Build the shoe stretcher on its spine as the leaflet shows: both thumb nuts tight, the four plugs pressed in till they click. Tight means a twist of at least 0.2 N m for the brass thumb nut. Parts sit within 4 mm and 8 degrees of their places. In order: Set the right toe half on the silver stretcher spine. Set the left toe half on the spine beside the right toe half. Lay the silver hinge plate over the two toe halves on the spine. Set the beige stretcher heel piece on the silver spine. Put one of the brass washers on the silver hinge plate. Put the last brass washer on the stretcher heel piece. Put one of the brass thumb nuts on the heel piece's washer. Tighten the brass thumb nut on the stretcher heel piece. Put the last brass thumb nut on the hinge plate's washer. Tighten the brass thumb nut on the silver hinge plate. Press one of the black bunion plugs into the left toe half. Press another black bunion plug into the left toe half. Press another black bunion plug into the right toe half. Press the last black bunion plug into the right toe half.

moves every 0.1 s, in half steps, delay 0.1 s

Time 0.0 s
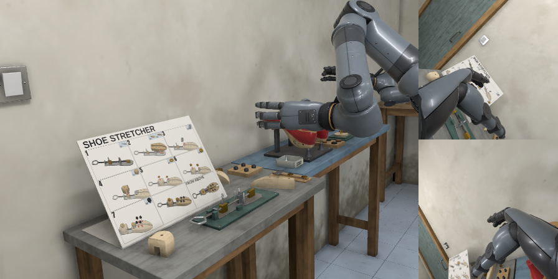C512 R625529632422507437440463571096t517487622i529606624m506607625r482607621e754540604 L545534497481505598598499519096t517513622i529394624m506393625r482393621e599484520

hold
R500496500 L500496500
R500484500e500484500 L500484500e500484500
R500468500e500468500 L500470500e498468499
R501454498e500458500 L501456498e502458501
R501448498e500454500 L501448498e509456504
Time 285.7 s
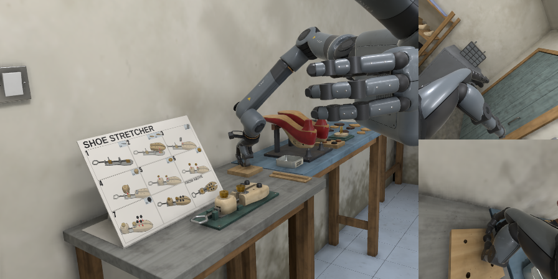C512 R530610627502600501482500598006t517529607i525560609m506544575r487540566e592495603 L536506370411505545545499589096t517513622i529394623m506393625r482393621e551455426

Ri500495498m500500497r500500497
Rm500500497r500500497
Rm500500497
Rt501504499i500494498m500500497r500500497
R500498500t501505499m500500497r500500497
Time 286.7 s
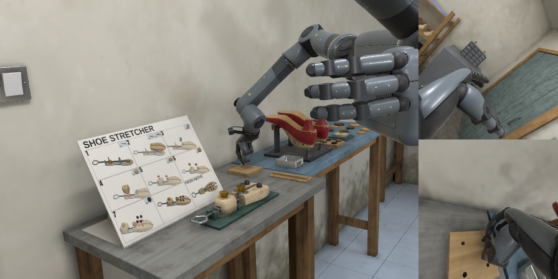C512 R530604627501600501482499598004t517531607i525559609m506544565r487541558e595492603 L536506370411505545545499589096t517513622i529394623m506393625r482393621e551455426

R489440424498504499500t501508497
R485464398498504499500t501509496i499491495r500501499
R485484389500504500500t502510496i499490495
R486494385
R490496382497502501500
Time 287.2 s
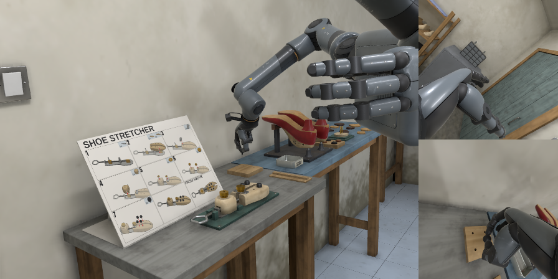C512 R528591606501600501485499599004t516531608i525559609m506545563r486543556e598489602 L536506370411505545545499589096t517513622i529394623m506393625r482393621e551455426

R494498382497504501500i499490494
R498500384500504500500
R502502383e428526486
R507504383498502499500e421526477
R510508385498504499500
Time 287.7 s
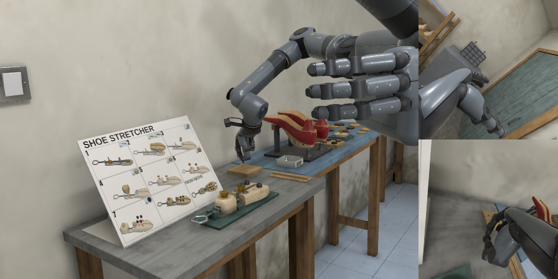C512 R526590574500600500487500599004t516531608i525558610m506545563r486543556e583495601 L536506370411505545545499589096t517513622i529394623m506393625r482393621e551455426

R514510386
R513514388501502498500
R514518397501504498500
R509526428
R506532457
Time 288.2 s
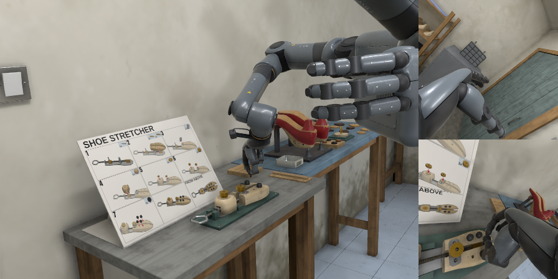C512 R529593544500600501490499600004t516531608i525558610m506545563r486543556e560506590 L536506370411505545545499589096t517513622i529394623m506393625r482393621e552456426

R503522482
R502506496497500501500
R499500502
hold
R500500500
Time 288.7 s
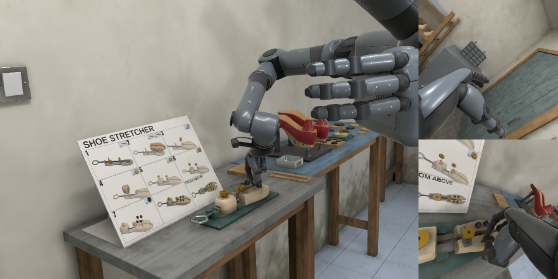C512 R530598538500600500491500600004t516531608i525558610m506545563r486543556e555511587 L536506370411505545545499589096t517513622i529394623m506393625r482393621e551456426

hold
hold
hold
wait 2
R499504502499500497500
R498508504497502497500
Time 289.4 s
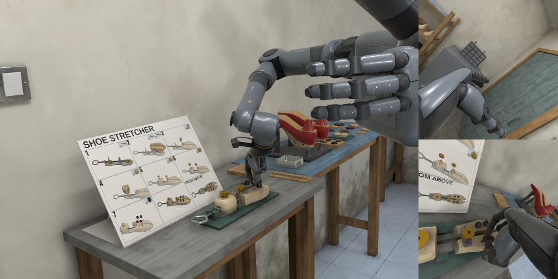C512 R530598539500600500491500600004t516531608i525558610m506545563r486543556e556511587 L536506370411505545545499589096t517513622i529394623m506393625r482393621e551456426

R500510504
R499510502498500499500
R500510500
R501510498
R500500500
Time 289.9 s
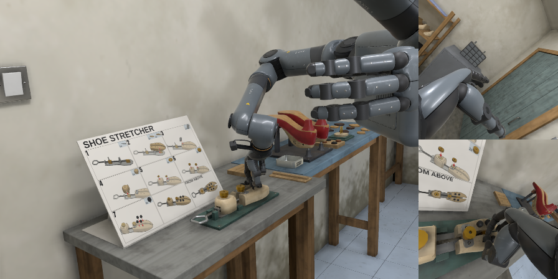C512 R530600539502600498492502600004t516531608i525558609m506545563r486543556e556512587 L536506370411505545545499589096t517513622i529394623m506393625r482393621e551456426

hold
hold
hold
hold
hold
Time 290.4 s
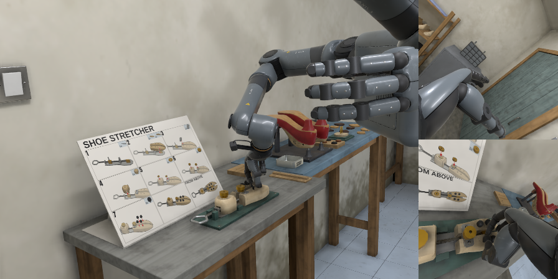C512 R530600539502600498491502600005t516531608i525558609m506545563r486543556e556512587 L536506370411505545545499589096t517513622i529394623m506393625r482393621e551456426

R500500500
R500504500
R501510498
R500514500
R500514500
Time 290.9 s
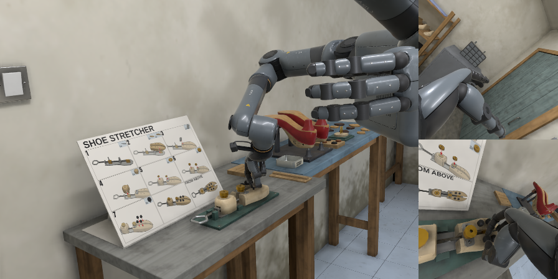C512 R530601539502600498492502600005t516530608i525558609m506545563r486543556e556512587 L536506370411505545545499589096t517513622i529394623m506393625r482393621e551456426

hold
R502510501
R502512501
R500514500
hold
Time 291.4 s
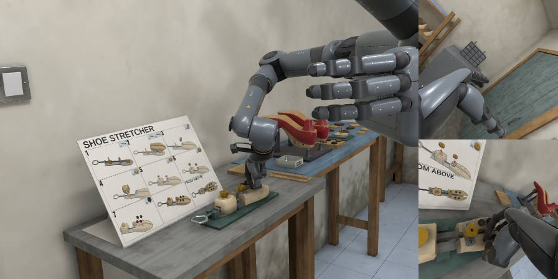C512 R530602539501600498491502600005t516530607i525558609m506545563r486543556e556513587 L536506370411505545545499589096t517513622i529394623m506393625r482393621e551456426

R500512500
Rt504511496
R500512500
R500514500
hold
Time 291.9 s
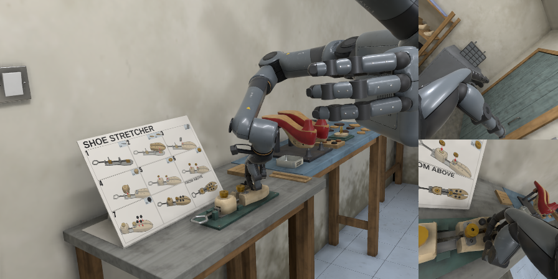C512 R530603539501600498491502600005t516530607i525558609m506545563r486543556e555513587 L536506370411505545545499589096t517513622i529394623m506393625r482393621e551456426

R500514500
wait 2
R500512500t503507498i500493497
R500508500t501502500i500498500
R500504500t500499500i500501500
R500500500t500498500i500502500
R500490500t500497500i500503500
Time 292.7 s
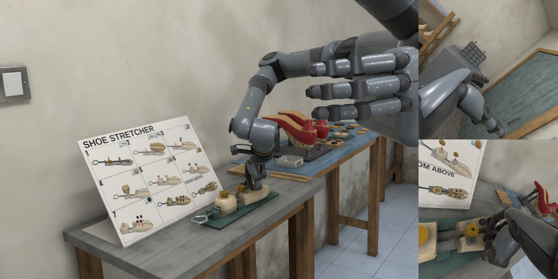C512 R530603539501600498491502600006t516530607i525559608m506545563r486543556e556513587 L536506370411505545545499589096t517513622i529394623m506393625r482393621e551456426

R502476501t500499500i500501500
R503448499t500496500i500506500m500499503r500499503
R500420500t501498500m500499507r500499505
R498402504502500501500t501496500i501507500m500498507r500500506
R494396513t501499501m500499507r500499505
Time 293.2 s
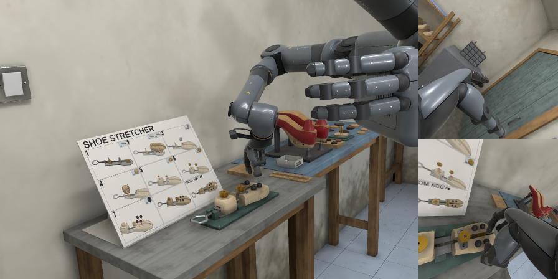C512 R530589539501600498491502600012t516526607i526565608m506544568r487542560e558507589 L536506370411505545545499589096t517513622i529394623m506393625r482393621e552456426

R478412541502500501500t501496501i501506501m500500505r500499505
R464436569i500503501r500499504
R458466588502500501500t500495500i500505500m500501502r500499503
R459486600503500503500t500498500i500502500
R470498600t500495500i501505500
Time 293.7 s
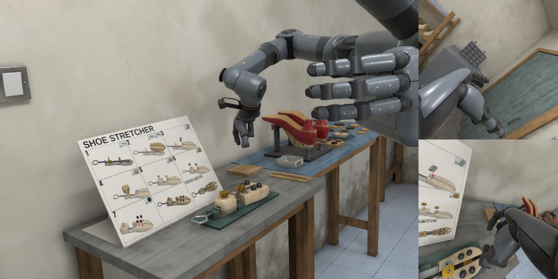C512 R522572555500600500491500600021t517520608i526572609m506544574r487540566e571495596 L536506370411505545545499589096t517513622i529394623m506393625r482393621e551456426

R480500598502500505500t500498500i500502500
R488502593504500506500t500495500i501505500
R496504590506500507500t500498500i500502500
R501506579506500507500t500496501i500504501
R501504564504500506500
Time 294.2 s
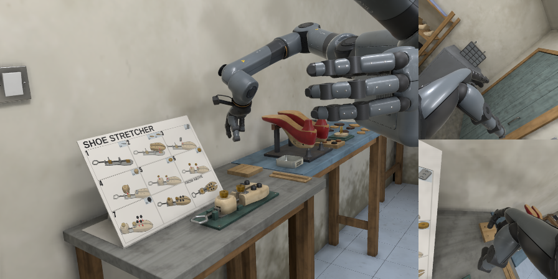C512 R518572581496600503491497600028t517516608i527577609m506544575r487540566e587490601 L536506370411505545545499589096t517513622i529394623m506393625r482393621e551456426

R500502535t500498501
hold
R500500500
hold
hold
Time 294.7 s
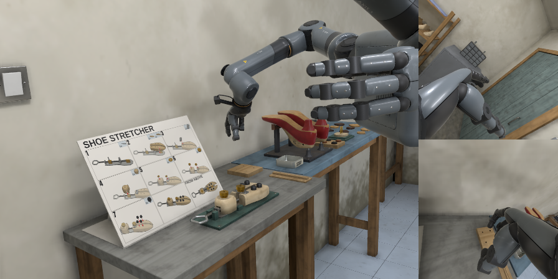C512 R518573588494600504491496600031t517514609i527579610m506544575r487540566e592489602 L536506370411505545545499589096t517513622i529394623m506393625r482393621e551456426

hold
hold
hold
hold
hold
hold
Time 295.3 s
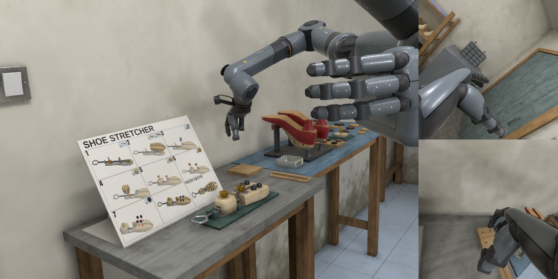C512 R518573587494600504491496600031t517514609i527579610m506544575r487540566e592489602 L536506370411505545545499589096t517513622i529394623m506393625r482393621e551456426

hold
hold
hold
hold
hold
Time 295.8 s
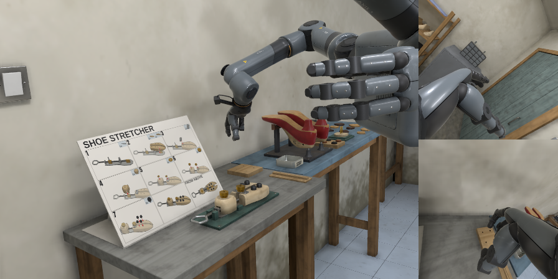C512 R518573587494600504491496600031t517514609i527579610m506544575r487540566e592489602 L536506370411505545545499589096t517513622i529394623m506393625r482393621e551456426

done
